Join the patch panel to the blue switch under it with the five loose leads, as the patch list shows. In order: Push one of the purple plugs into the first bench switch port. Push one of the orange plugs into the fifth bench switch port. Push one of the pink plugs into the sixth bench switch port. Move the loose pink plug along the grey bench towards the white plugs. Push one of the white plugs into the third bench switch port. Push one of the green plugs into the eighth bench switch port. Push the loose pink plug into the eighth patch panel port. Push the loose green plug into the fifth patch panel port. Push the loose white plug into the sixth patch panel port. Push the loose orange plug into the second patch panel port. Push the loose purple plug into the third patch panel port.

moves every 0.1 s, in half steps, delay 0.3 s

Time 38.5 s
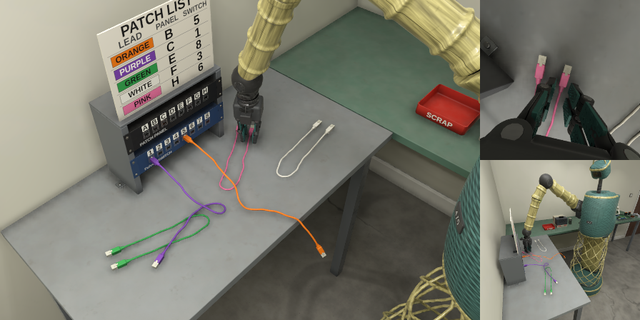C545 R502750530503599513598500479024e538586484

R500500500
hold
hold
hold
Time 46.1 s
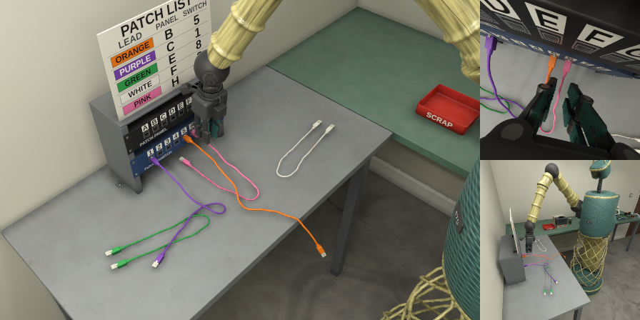C545 R473719498488599511569500572023e549567475

R485536423490488489500e467536502
R485554435493490492500e460544499
R493572458496494495500e454552496
R502584480
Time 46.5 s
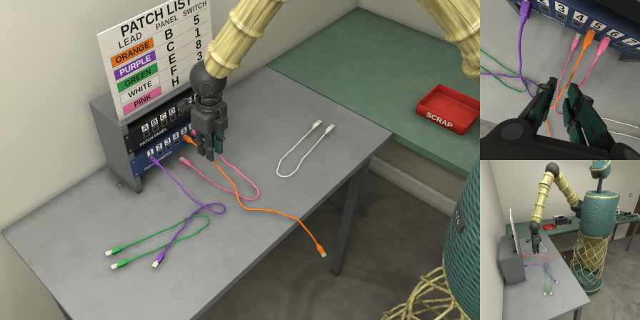C545 R474720480497600502562500579023e550566474

R508588497
R515582506
R523556518
R530528528
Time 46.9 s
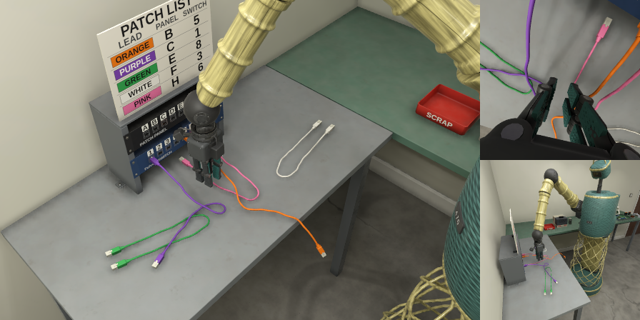C545 R473737472500600500559500581023e540577473

R530508526
R523500520
R511498509
R503500503
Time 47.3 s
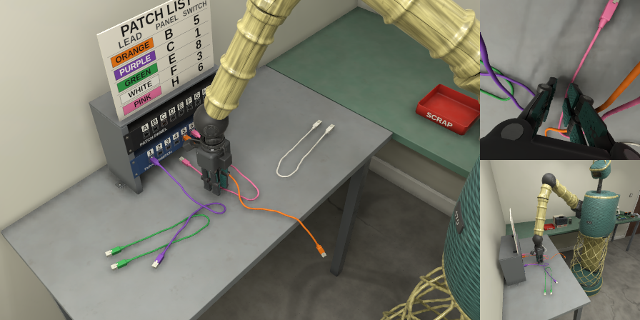C545 R478747477500600500559500581023e536584475

hold
hold
hold
hold
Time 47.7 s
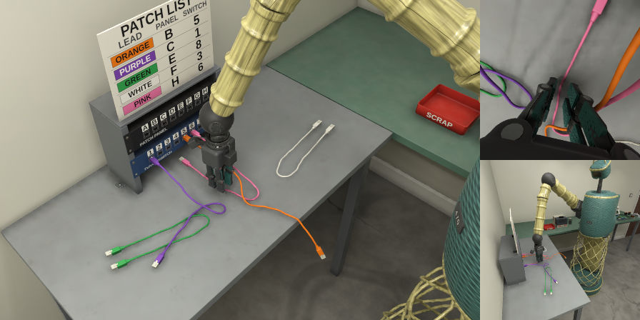C545 R481747479500600500559500581023e537583478

hold
hold
hold
R499500498500498500500
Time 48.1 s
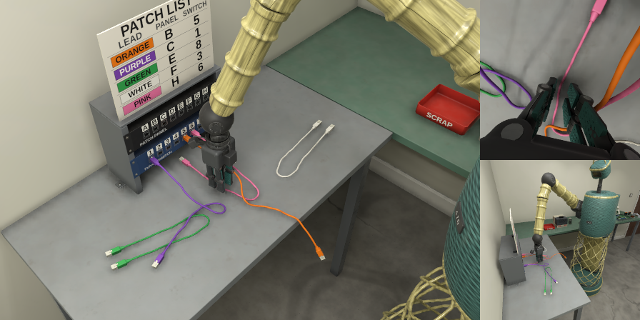C545 R481747479500600500559500581023e537583477

R499504498500490500500
R501508497500486500500
R502510499500490500500
R500508500
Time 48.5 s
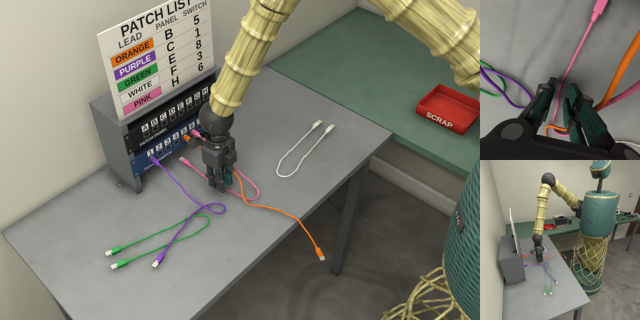C545 R480747478500600500558500582023e537583477

R499508498
R499508498
R500508500
R500508500
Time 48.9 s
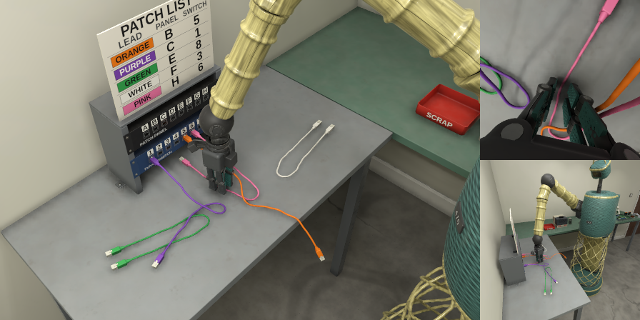C545 R481750478500600500553500585023e536585478

R502510499
R500500500
hold
R500500500
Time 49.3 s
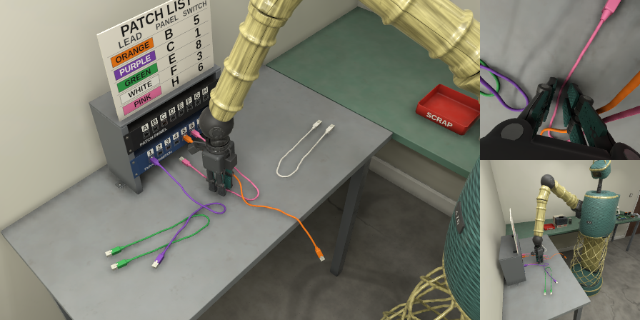C545 R480751478500600500553500585023e535586478

hold
hold
hold
R502500499500500500477
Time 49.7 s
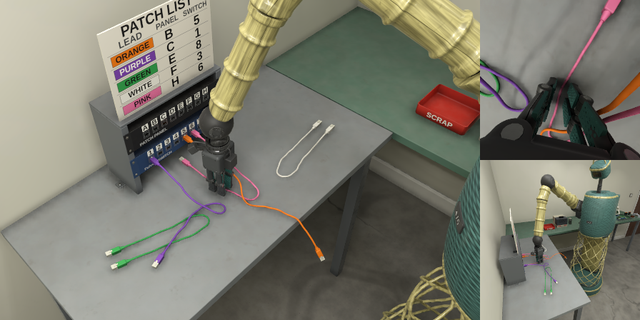C545 R480751478500600500553500585023e535586478

hold
hold
hold
hold
hold
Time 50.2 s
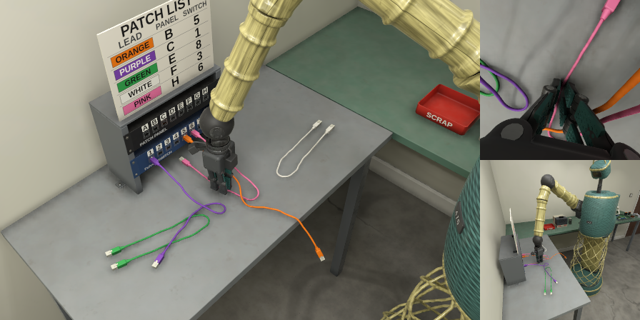C545 R481751478500600500553500585004e535586478

hold
hold
hold
R499496498
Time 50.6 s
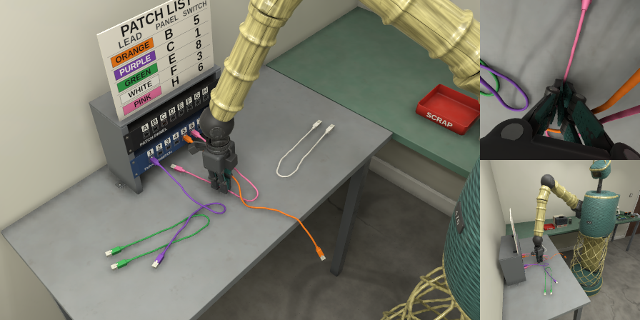C545 R481751478500600500553500585004e535586478

R499494498500502500500
R500494500500510500500
R500496500500522500500
R498498501499534498500
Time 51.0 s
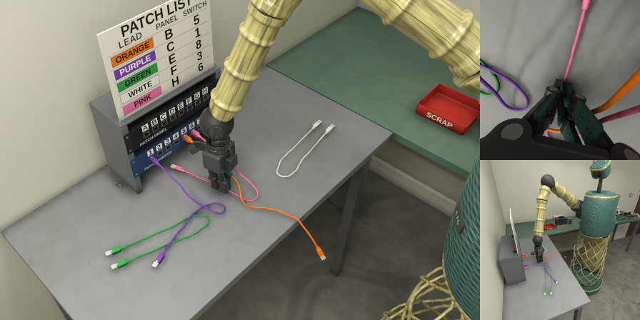C545 R481751478500600500553500585004e535586478

R498498501499544498500
R498498501502550499500
R497498499502554499500
R497498499500554500500
